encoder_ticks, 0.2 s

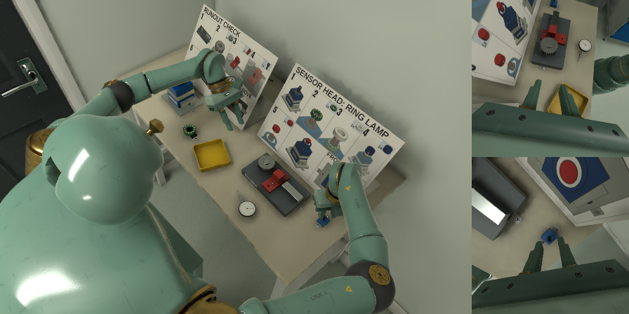R joints 79 29 -90 73 -129 93 -34, 549 -185 902, 1 0 -100, 78 -62 0, 30. L joints 67 39 -56 71 -114 102 -104, 548 209 994, -6 -57 -82, -99 10 0, 35. Torso joints 375. Base. Camera 33 -311 1827, 41 41 -81, 71 -70 0
2949,2372,1020,2875,575,3109,1663,30,2808,2496,1407,2858,755,3210,870,35,375,0,0,2048

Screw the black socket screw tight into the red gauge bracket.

2950,2370,1016,2872,579,3105,1637,30,2808,2496,1406,2857,754,3210,871,35,375,0,0,2048
